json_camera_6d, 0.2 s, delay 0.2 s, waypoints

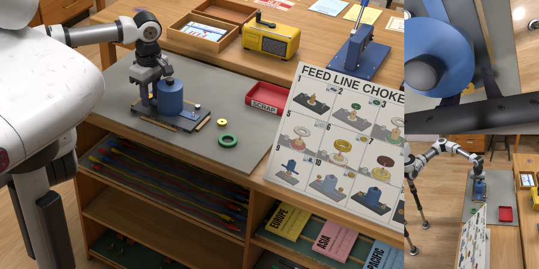R -144 -101 1535, -1 78 62, -59 50 -63, 36. Base. Camera 929, 2 -78 -62
{"arm": {"position": [-0.144, -0.101, 1.535], "rotation": [0.804, 0.377, -0.460, -0.594, 0.495, -0.634], "gripper": 0.036}, "base": [0.000, 0.000, 0.000]}

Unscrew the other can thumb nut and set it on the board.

{"arm": {"position": [-0.156, -0.111, 1.547], "rotation": [0.802, 0.383, -0.458, -0.597, 0.494, -0.632], "gripper": 0.036}, "base": [-0.001, 0.001, 0.000]}
